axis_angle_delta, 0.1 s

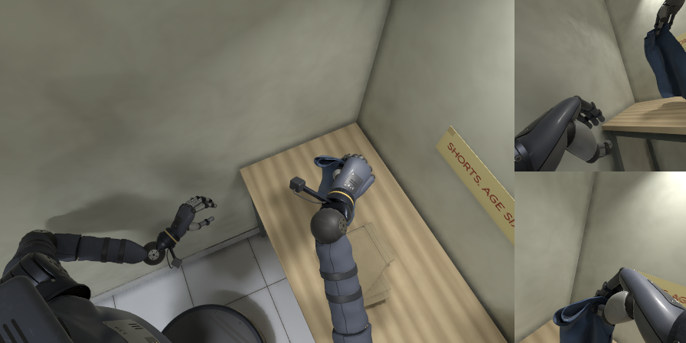R 707 -109 1148, 55 37 -75, 84 -22 50, 0, tips 15 36 125, 21 51 126, 3 49 126, -12 47 122, -28 49 109. L 458 205 851, 76 -30 -57, -64 -24 -73, 36, tips 15 -21 124, 21 -72 126, 4 -72 125, -13 -73 122, -28 -75 109. Base. Camera 287 -238 1916, 32 34 -89, 60 -79 -9

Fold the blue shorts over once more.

right position: 3.3 -2.2 0.0; rotation: 0.00 0.01 1.00 1.0; thumb: 0.5 3.8 -2.0; index: -0.2 -2.2 -1.1; middle: 0.2 -1.1 -0.6; ring: 0.0 0.0 0.0; little: 0.0 0.0 0.0
left position: 0.0 0.0 0.0; gripper: 3.6; thumb: 0.0 0.1 0.0; index: 0.0 -0.1 0.0; middle: 0.0 -0.1 0.1; ring: 0.0 0.0 0.0; little: 0.0 0.0 0.0
base: 0.0 0.0 0.0
